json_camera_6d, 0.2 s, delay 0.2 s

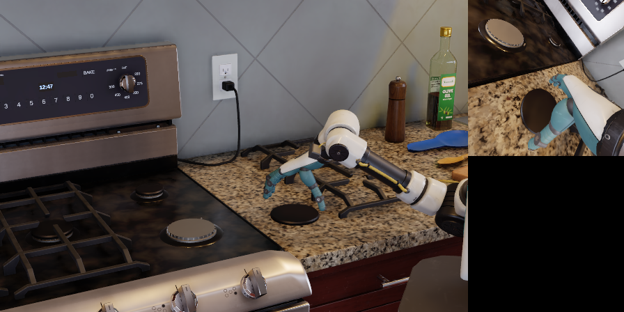R 142 110 1845, -1 94 33, -86 -18 48, 96, tips 15 -26 115, 21 119 116, 4 120 117, -13 120 113, -28 117 93. Camera 1768, -1 -95 -32
{"arm": {"position": [0.142, 0.110, 1.845], "rotation": [-0.508, 0.281, -0.814, -0.861, -0.178, 0.476], "gripper": 0.096, "thumb": [0.015, -0.026, 0.115], "index": [0.021, 0.119, 0.116], "middle": [0.004, 0.120, 0.117], "ring": [-0.013, 0.120, 0.113], "little": [-0.028, 0.117, 0.093]}}

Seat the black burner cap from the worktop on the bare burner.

{"arm": {"position": [0.145, 0.107, 1.851], "rotation": [-0.508, 0.287, -0.812, -0.862, -0.180, 0.475], "gripper": 0.096, "thumb": [0.015, -0.026, 0.115], "index": [0.021, 0.119, 0.116], "middle": [0.004, 0.120, 0.117], "ring": [-0.013, 0.120, 0.113], "little": [-0.028, 0.117, 0.093]}}
